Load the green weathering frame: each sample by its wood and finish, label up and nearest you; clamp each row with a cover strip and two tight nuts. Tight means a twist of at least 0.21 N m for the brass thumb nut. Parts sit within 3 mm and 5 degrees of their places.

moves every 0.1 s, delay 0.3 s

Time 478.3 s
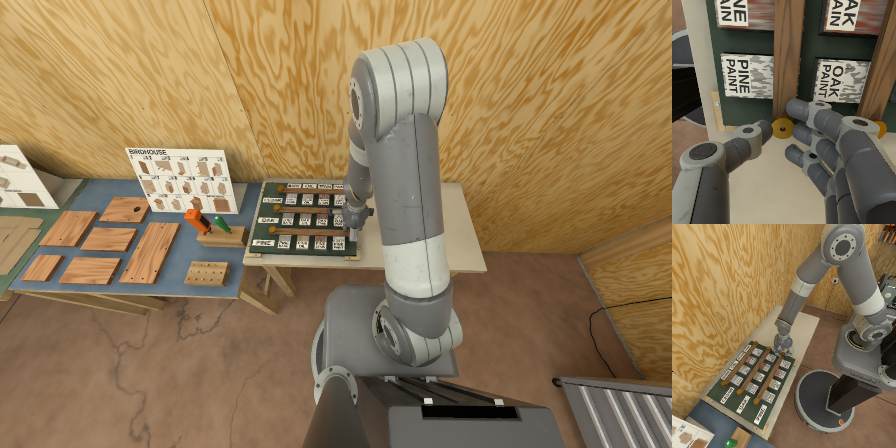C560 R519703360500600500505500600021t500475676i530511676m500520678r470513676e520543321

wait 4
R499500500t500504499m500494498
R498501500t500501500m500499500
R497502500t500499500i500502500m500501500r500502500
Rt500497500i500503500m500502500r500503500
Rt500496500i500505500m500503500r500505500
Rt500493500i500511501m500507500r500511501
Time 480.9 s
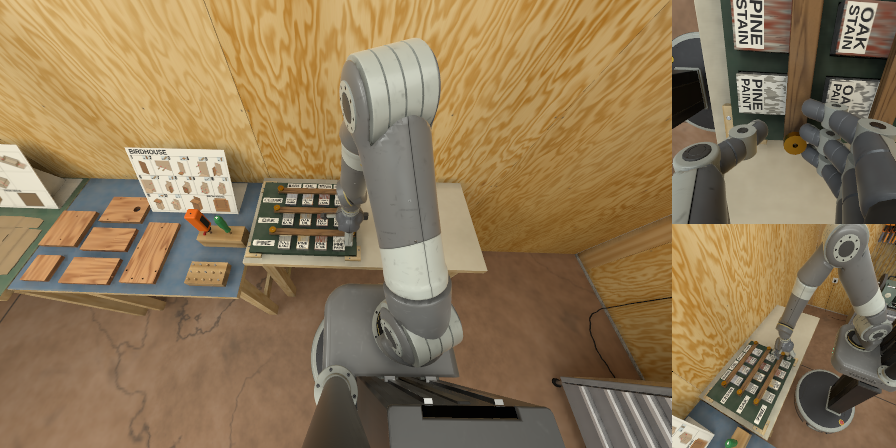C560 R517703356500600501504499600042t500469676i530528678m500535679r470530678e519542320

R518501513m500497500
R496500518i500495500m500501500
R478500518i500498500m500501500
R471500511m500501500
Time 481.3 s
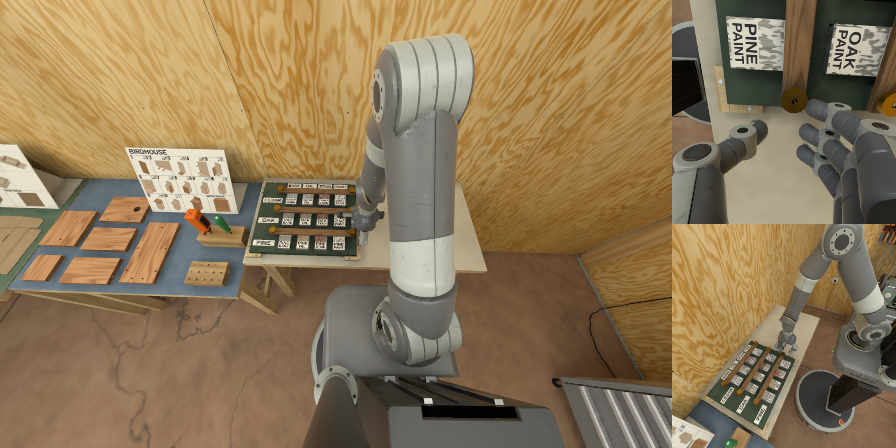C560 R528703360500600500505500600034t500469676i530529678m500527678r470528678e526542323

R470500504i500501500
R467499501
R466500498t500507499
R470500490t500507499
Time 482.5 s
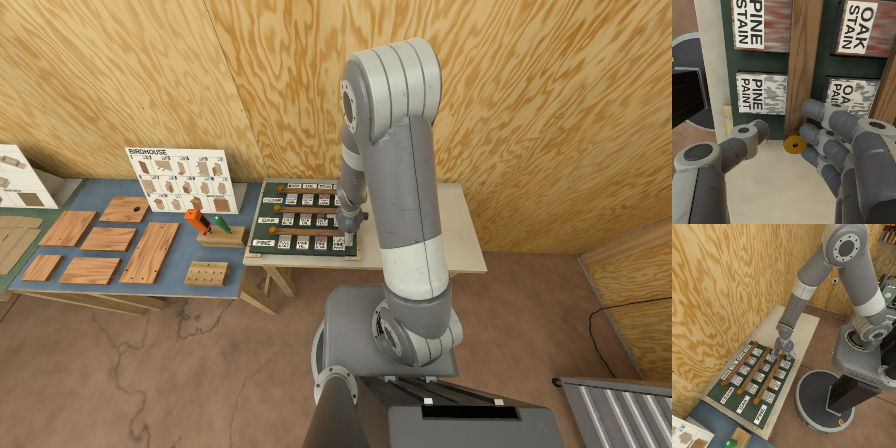C560 R519703356500600501504499600042t500470676i530528678m500535679r470529679e520542320

R517500512i500493499m500497500
R495500518m500499500r500501500
R478500518i500498500
R471500511m500501500
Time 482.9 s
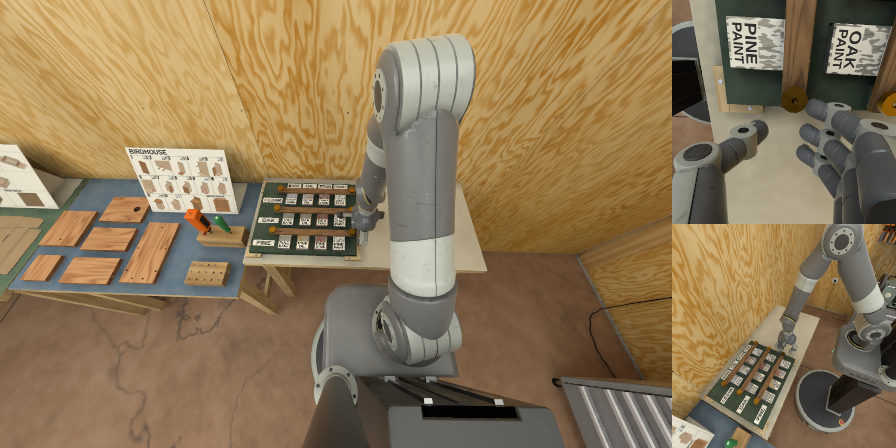C560 R528703359500600500505500600034t500470676i530529678m500527678r470527678e527542323

R470500504i500501500
R467499501
R466500498t500506498
R470500490t500506498
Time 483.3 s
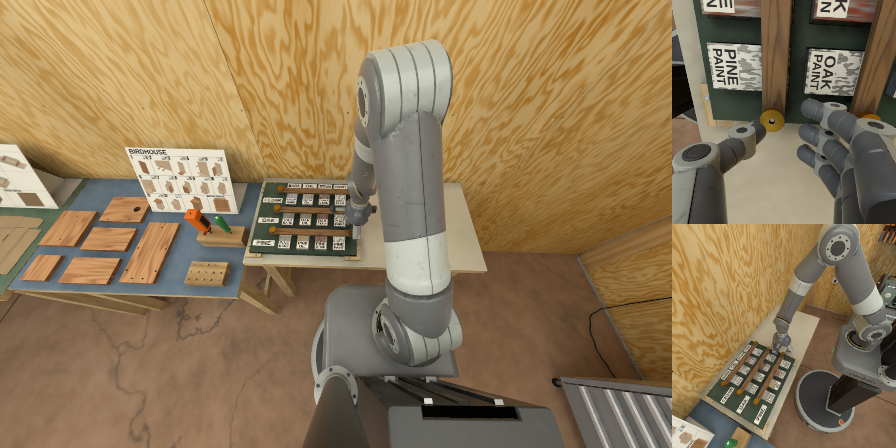C560 R518703363500600500504500600040t500464677i530527678m500528678r470528678e519544323

R484500484t500502499
R504499482
R520500486
R530500493t500500501
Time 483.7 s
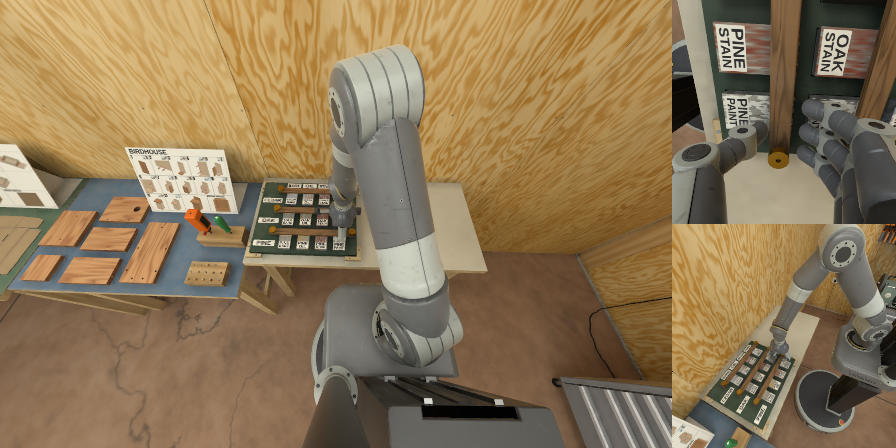C560 R507703359500600500505500600035t500470675i530528678m500528678r470528678e512544320

R536500495r500493499
R536500496r500492499
R535501499m500492499r500498500
R530500507m500491499
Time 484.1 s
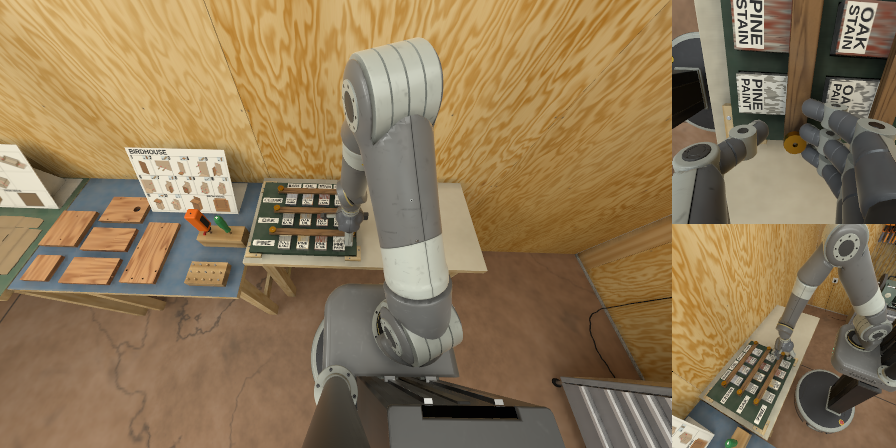C560 R517703356500600501504499600042t500470676i530528678m500535679r470530678e520542320

R518500512i500494499m500497500
R496500518i500495499m500500499
R484500518i500498500m500501500
R489500509m500501500
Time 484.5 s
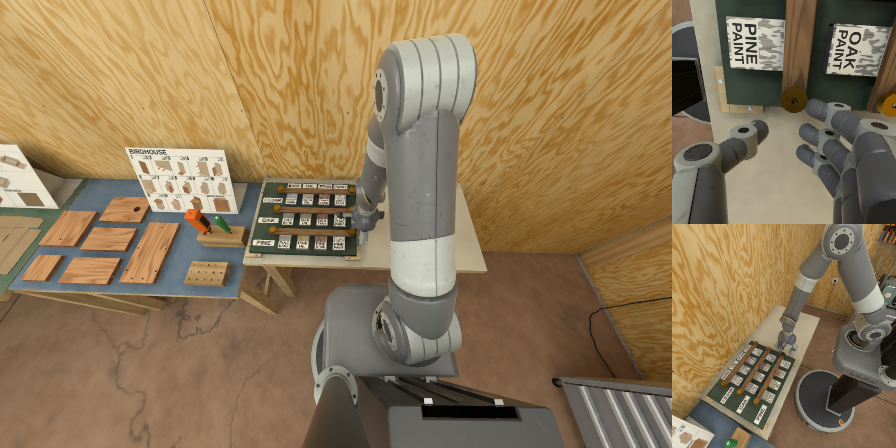C560 R528703359500600500505500600033t500470676i530530678m500527678r470527678e527542323

R498500502
hold
hold
R486500501
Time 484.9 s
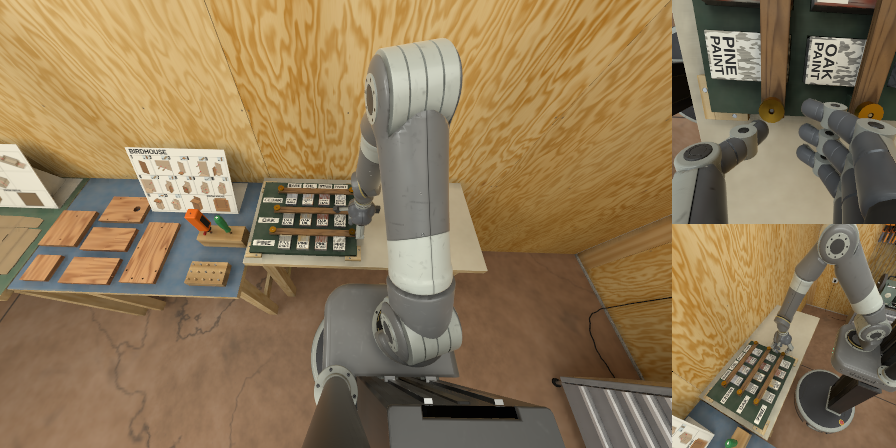C560 R525703363500600500505500600034t500470676i530528678m500528678r470527678e524543324

R473500502
R468500501
R465499501t500505499
R469500494t500507498
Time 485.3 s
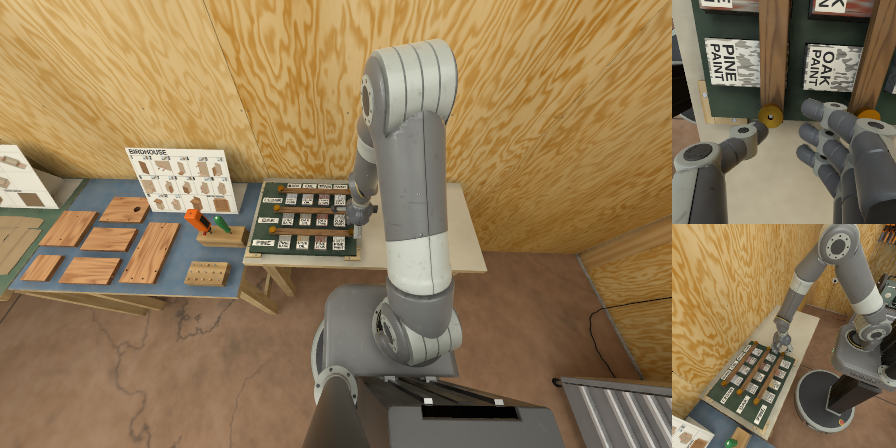C560 R519703363500600500505500600039t500466677i530528678m500528678r470527678e520544324

R477500485t500503499
R499500481
R522500483
R539500490
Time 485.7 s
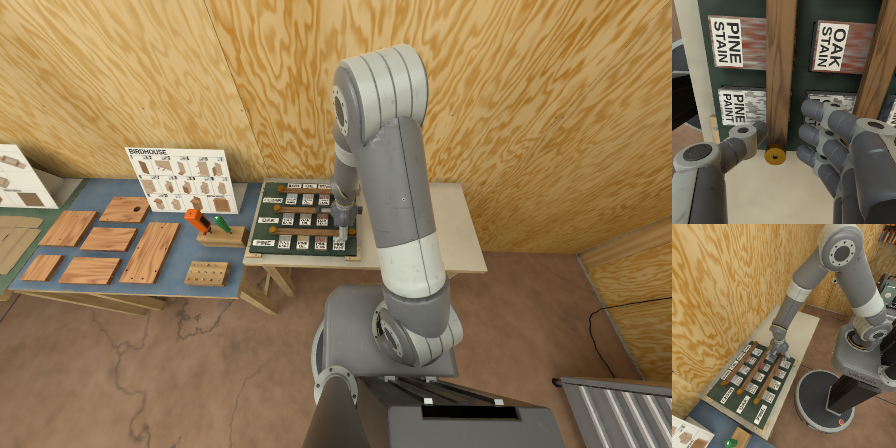C560 R506703360500600500505500600034t500470676i530528678m500528678r470527678e513544320

R549500494
R545500502r500496499
R534500510m500493498
R511501516i500496498
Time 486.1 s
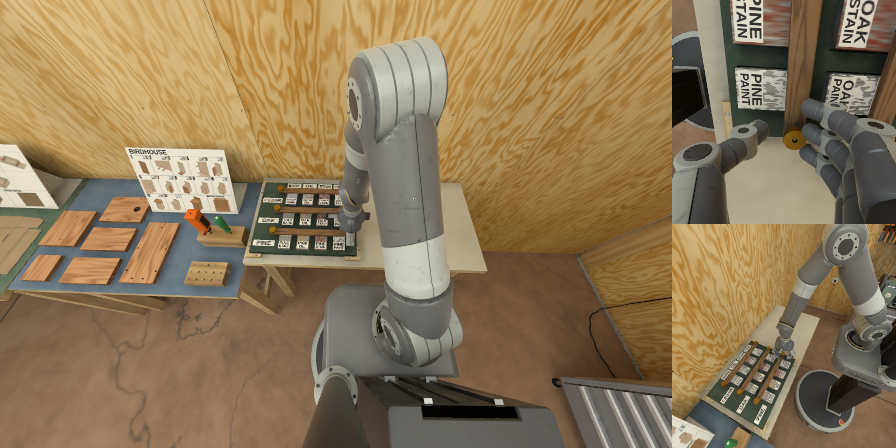C560 R523703356500600501504499600038t500470676i530531679m500531679r470529678e522541321

R487500519i500498499m500499500
R473500514e476506501
R469500506
R468499501
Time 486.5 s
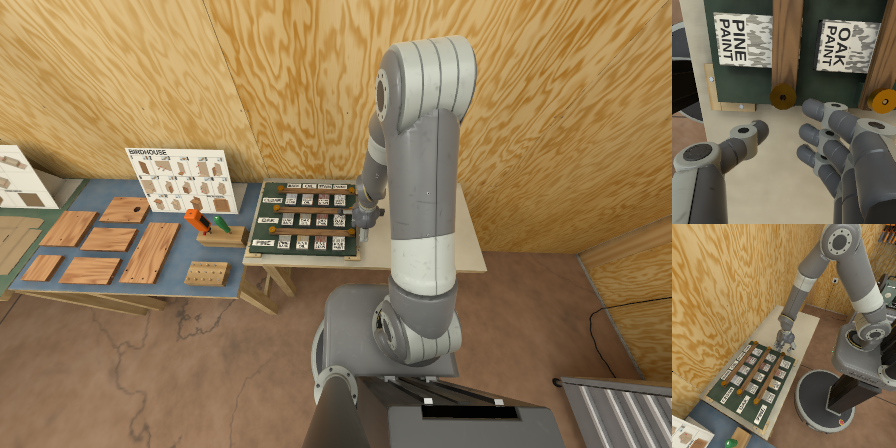C560 R524703363500600500505500600034t500470676i530528678m500528678r470528678e526543323

R466499501
R469500494t500506499
R476500485
R495500482t500501500
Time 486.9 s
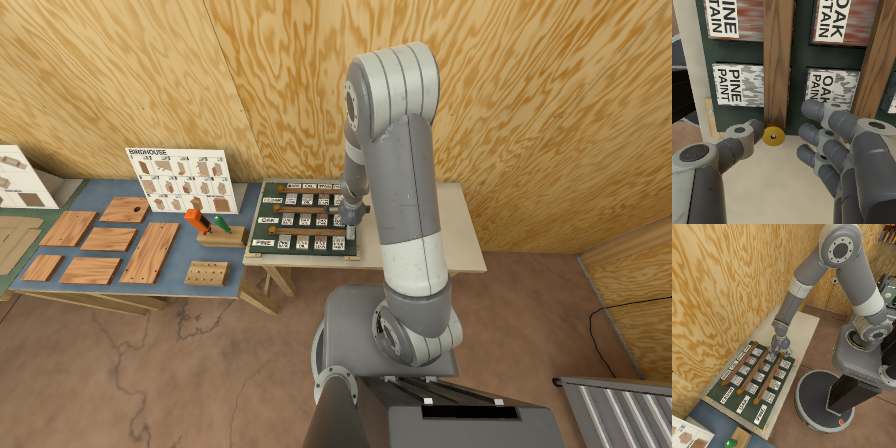C560 R511703363500600500505500600036t500469676i530528678m500528678r470528678e516544322

R514500484
R527500491
R535500494
R536500495r500493499
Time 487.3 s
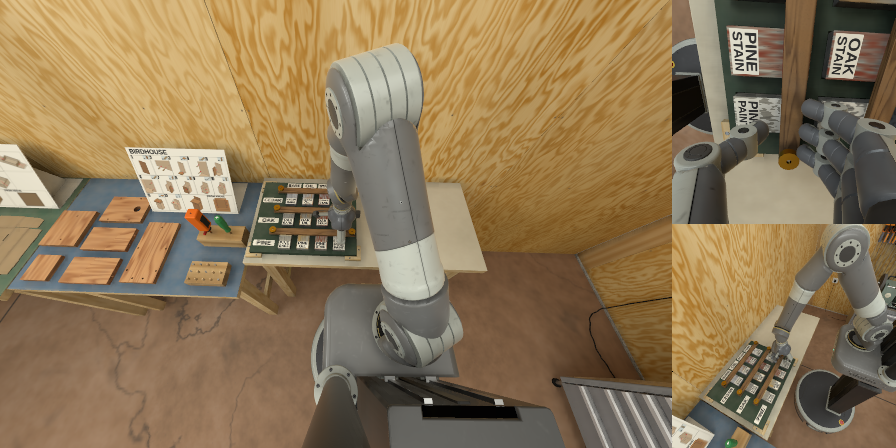C560 R509703357500600501504499600034t500470676i530528678m500528678r470532679e514543319

R536500497
R532500503m500491498r500499500
R526501510m500496499
R505501516i500494499m500499500r500501500
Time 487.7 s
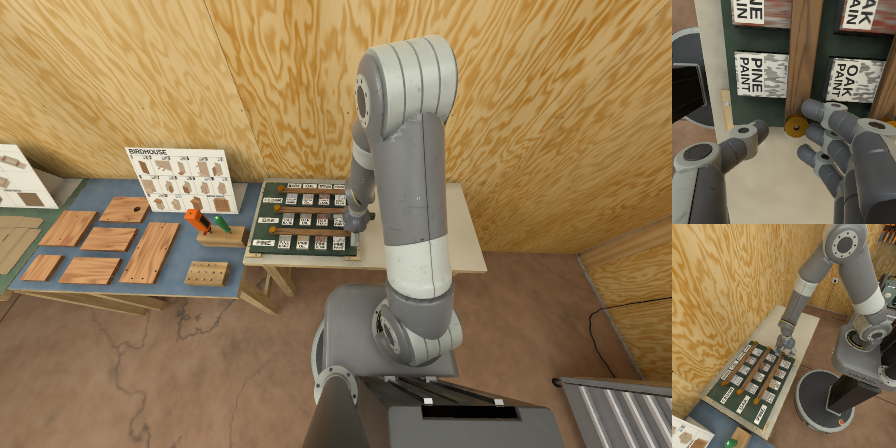C560 R523703356500600501504499600038t500470676i530532679m500531679r470528678e524541321

R484500519m500501500
R472500514i500499500
R470500506
R470499501
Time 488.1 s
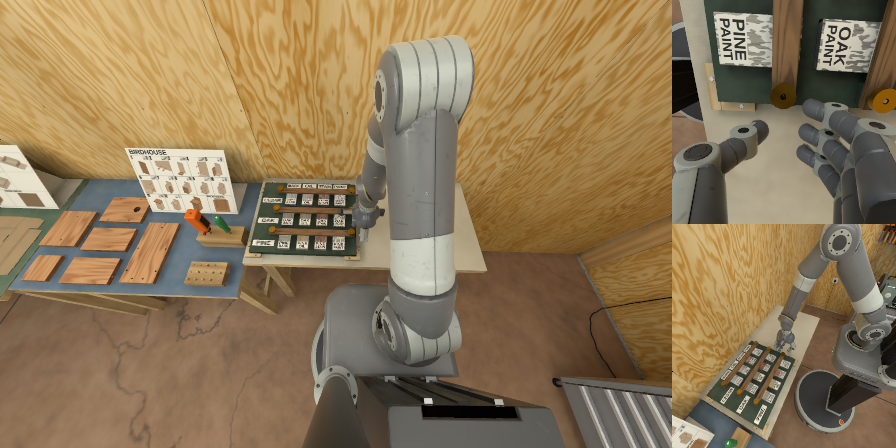C560 R524703363500600500505500600034t500470676i530528678m500528678r470528678e525543323

R466499501
R468500494t500506498
R476500485t500503499
R496499482
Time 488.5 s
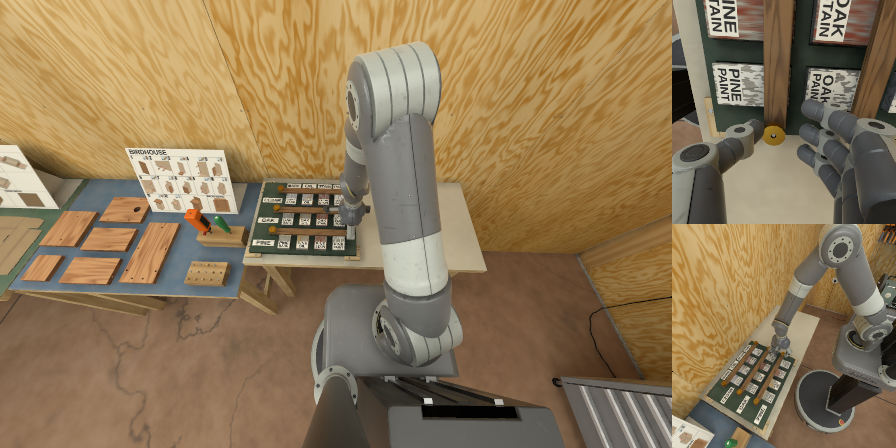C560 R512703363500600500505500600037t500467677i530528678m500528678r470528678e516544322

R514500484
R527500491
R535501494r500496499
R536500496r500492498
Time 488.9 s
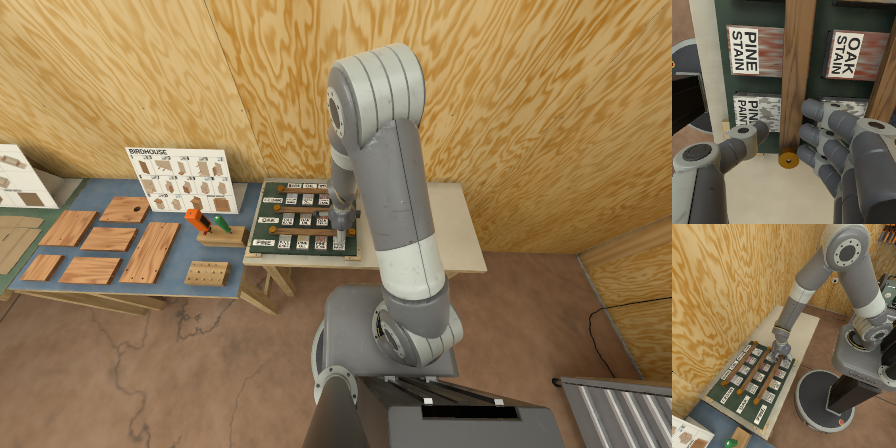C560 R509703357500600501504499600035t500470676i530528678m500528678r470532679e514543319

R536500497m500495499r500496499
R532500503m500491498r500499500
R525500510i500496499m500496499
R505500516i500494498m500499500
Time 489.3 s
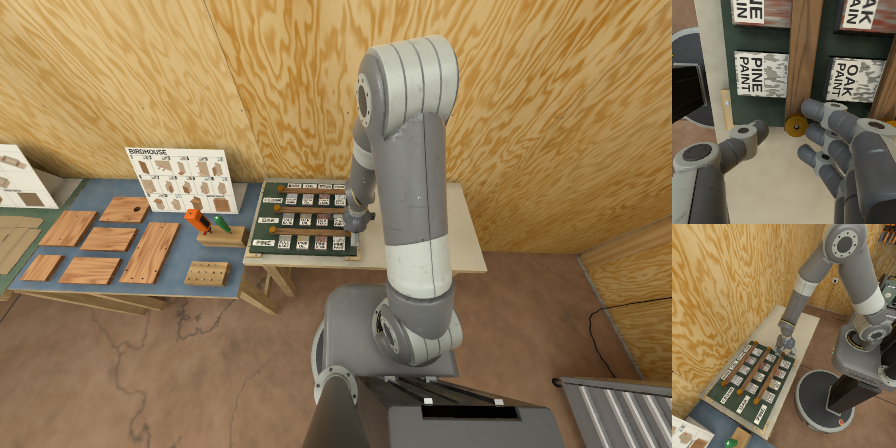C560 R524703356500600501504499600036t500470676i530534679m500530678r470527678e524541321

R484500518i500498499
R472501506
R472500492
R483499491
